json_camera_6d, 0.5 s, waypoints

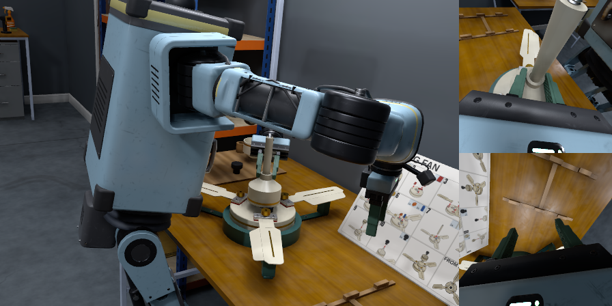R 319 151 1018, -6 94 33, -49 27 -83, 74. L 104 57 1322, -16 75 -64, -99 -13 9, 33. Base. Camera 668, 6 -94 -34
{"right": {"position": [0.319, 0.151, 1.018], "rotation": [0.872, 0.214, -0.441, -0.486, 0.265, -0.833], "gripper": 0.074}, "left": {"position": [0.104, 0.057, 1.322], "rotation": [0.011, -0.645, -0.764, -0.988, -0.127, 0.093], "gripper": 0.033}, "base": [0.000, 0.000, 0.000]}

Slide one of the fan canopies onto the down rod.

{"right": {"position": [0.318, 0.151, 1.018], "rotation": [0.872, 0.214, -0.441, -0.486, 0.265, -0.833], "gripper": 0.074}, "left": {"position": [0.103, 0.076, 1.328], "rotation": [0.012, -0.643, -0.765, -0.988, -0.127, 0.091], "gripper": 0.029}, "base": [0.000, 0.000, 0.000]}
